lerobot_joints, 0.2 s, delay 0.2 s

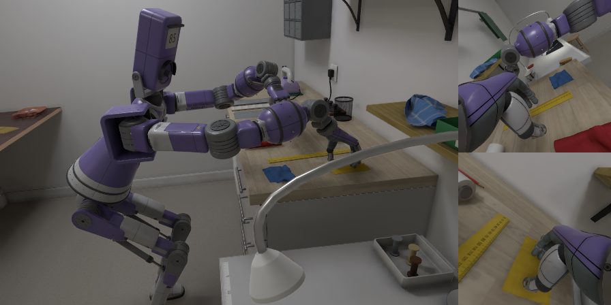R joints 127 32 -79 50 72 -63 18, 759 -258 884, 0 0 -100, 100 2 0, 45, tips 15 17 124, 21 77 125, 4 77 125, -13 77 121. L joints 119 19 -54 77 95 -74 -23, 594 -53 983, 5 -23 -97, -21 95 -24, 42, tips 15 -18 124, 21 -75 125, 4 -75 125, -12 -76 121. Torso joints 262. Base. Camera 367 -1184 1368, 2 91 -40, 100 -6 -8
{"right_j1.pos": 126.9, "right_j2.pos": 31.9, "right_j3.pos": -79.1, "right_j4.pos": 50.0, "right_j5.pos": 71.9, "right_j6.pos": -63.3, "right_j7.pos": 18.5, "right_grip.pos": 47, "right_thumb_x.pos": 14.9, "right_thumb_y.pos": 16.9, "right_thumb_z.pos": 124.1, "right_index_x.pos": 20.6, "right_index_y.pos": 77.0, "right_index_z.pos": 125.0, "right_middle_x.pos": 4.1, "right_middle_y.pos": 76.9, "right_middle_z.pos": 124.9, "right_ring_x.pos": -12.5, "right_ring_y.pos": 77.0, "right_ring_z.pos": 121.2, "left_j1.pos": 119.1, "left_j2.pos": 19.3, "left_j3.pos": -54.3, "left_j4.pos": 77.1, "left_j5.pos": 94.7, "left_j6.pos": -73.6, "left_j7.pos": -23.4, "left_grip.pos": 44, "left_thumb_x.pos": 15.1, "left_thumb_y.pos": -17.8, "left_thumb_z.pos": 124.5, "left_index_x.pos": 20.8, "left_index_y.pos": -75.3, "left_index_z.pos": 125.1, "left_middle_x.pos": 4.1, "left_middle_y.pos": -75.2, "left_middle_z.pos": 125.2, "left_ring_x.pos": -12.4, "left_ring_y.pos": -75.9, "left_ring_z.pos": 121.2, "t1.pos": 262.2, "forward.pos": 0.0, "left.pos": 0.0, "turn_left.pos": 0.0}

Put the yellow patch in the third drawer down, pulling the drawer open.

{"right_j1.pos": 126.5, "right_j2.pos": 31.9, "right_j3.pos": -79.2, "right_j4.pos": 49.8, "right_j5.pos": 71.9, "right_j6.pos": -62.9, "right_j7.pos": 18.2, "right_grip.pos": 26, "right_thumb_x.pos": 14.9, "right_thumb_y.pos": 20.9, "right_thumb_z.pos": 124.1, "right_index_x.pos": 20.6, "right_index_y.pos": 71.9, "right_index_z.pos": 125.0, "right_middle_x.pos": 4.1, "right_middle_y.pos": 71.2, "right_middle_z.pos": 124.9, "right_ring_x.pos": -12.5, "right_ring_y.pos": 70.7, "right_ring_z.pos": 121.3, "left_j1.pos": 119.1, "left_j2.pos": 19.2, "left_j3.pos": -54.3, "left_j4.pos": 76.9, "left_j5.pos": 94.7, "left_j6.pos": -73.7, "left_j7.pos": -23.5, "left_grip.pos": 44, "left_thumb_x.pos": 15.1, "left_thumb_y.pos": -18.0, "left_thumb_z.pos": 124.5, "left_index_x.pos": 21.1, "left_index_y.pos": -76.1, "left_index_z.pos": 125.0, "left_middle_x.pos": 4.1, "left_middle_y.pos": -75.2, "left_middle_z.pos": 125.3, "left_ring_x.pos": -12.4, "left_ring_y.pos": -76.0, "left_ring_z.pos": 121.2, "t1.pos": 262.0, "forward.pos": 0.0, "left.pos": -0.2, "turn_left.pos": 0.0}
